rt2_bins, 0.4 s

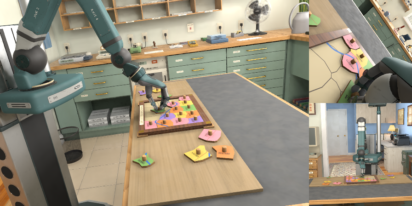R 497 134 40, 7 -13 -99, 89 46 0, 5, tips 15 37 124, 24 57 125, 7 56 125. Camera 814 -698 377, -35 87 -34, 94 33 -12

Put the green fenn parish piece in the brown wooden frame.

0 135 157 157 137 132 129 255 128 128 128 128 128 128 128 128 128
